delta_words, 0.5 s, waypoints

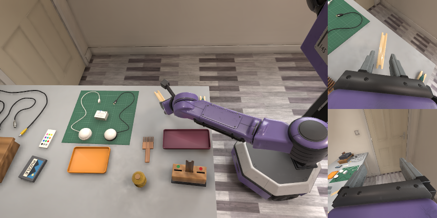R 181 435 1005, -99 7 11, 11 -1 99, 94. L -38 707 518, -32 72 61, 88 0 47, 43. Camera 765, -6 82 56, 100 8 0

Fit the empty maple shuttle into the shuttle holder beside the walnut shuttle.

R right 0 L left 8 down 41 away 14 tipaway 0
